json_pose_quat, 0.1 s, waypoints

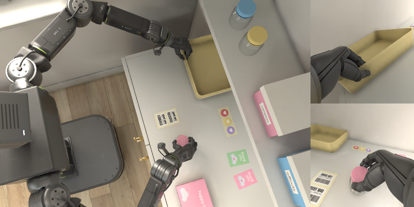R 548 -139 77, 10 53 -84, 99 -14 3, 47, tips 13 8 104, 17 68 105, 4 68 105, -11 67 102, -23 65 92. L 677 213 42, 21 -38 -90, -93 20 -30, 0, tips 17 -29 105, 22 -41 105, 3 -41 103, -10 -39 103, -23 -41 92. Camera 409 -207 1203, 7 21 -97, 96 -28 0
{"right": {"position": [0.548, -0.139, 0.077], "rotation": [0.174, -0.720, -0.634, -0.222], "gripper": 0.047, "thumb": [0.013, 0.008, 0.104], "index": [0.017, 0.068, 0.105], "middle": [0.004, 0.068, 0.105], "ring": [-0.011, 0.067, 0.102], "little": [-0.023, 0.065, 0.092]}, "left": {"position": [0.677, 0.213, 0.042], "rotation": [0.034, 0.592, -0.775, 0.218], "gripper": 0.000, "thumb": [0.017, -0.029, 0.105], "index": [0.022, -0.041, 0.105], "middle": [0.003, -0.041, 0.103], "ring": [-0.010, -0.039, 0.103], "little": [-0.023, -0.041, 0.092]}}

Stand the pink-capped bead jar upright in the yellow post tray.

{"right": {"position": [0.549, -0.139, 0.076], "rotation": [0.171, -0.716, -0.639, -0.222], "gripper": 0.039, "thumb": [0.013, 0.013, 0.104], "index": [0.017, 0.063, 0.105], "middle": [0.004, 0.064, 0.105], "ring": [-0.011, 0.062, 0.102], "little": [-0.023, 0.059, 0.092]}, "left": {"position": [0.678, 0.213, 0.042], "rotation": [0.033, 0.591, -0.776, 0.220], "thumb": [0.012, -0.050, 0.096], "index": [0.017, -0.030, 0.101], "ring": [-0.010, -0.040, 0.102], "little": [-0.023, -0.042, 0.092]}}
